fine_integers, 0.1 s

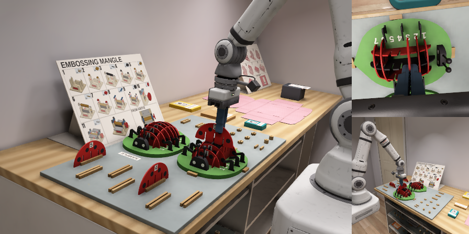R 430 -80 130, 0 1 -100, 0 100 1, 2. Base. Camera -6 884 459, 50 -82 -28, -83 -54 10
43006,-7986,12955,-70,-31369,-165,174,0,0,0

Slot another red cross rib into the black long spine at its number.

43010,-7990,12367,-64,-31378,-159,0,-16,0,1
